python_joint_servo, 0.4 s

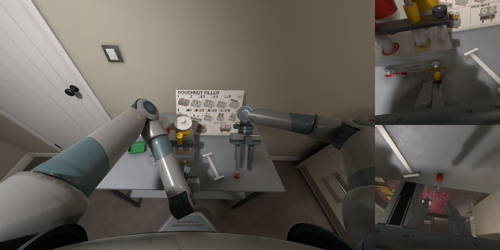R joints 69 48 -91 105 -70 101 -121, 375 -272 112, -70 1 -71, -2 -100 0, 45. L joints 76 -6 -137 134 -154 112 -28, 391 12 54, 71 -1 -71, -2 -100 -1, 21. Torso joints 781. Base. Head 0 49. Camera 134 -2 703, 66 0 -75, 0 -100 0
right.servo_j([1.197, 0.843, -1.590, 1.834, -1.229, 1.759, -2.104])
right.gripper.move(0.045)
left.servo_j([1.319, -0.104, -2.390, 2.344, -2.690, 1.953, -0.480])
left.gripper.move(0.021)
torso.move(0.781)
base.move(0.000, 0.000, 0.000)
head.move(-0.001, 0.850)

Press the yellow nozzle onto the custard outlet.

left.servo_j([1.334, -0.094, -2.393, 2.335, -2.699, 1.931, -0.488])
left.gripper.move(0.000)
head.move(-0.003, 0.849)
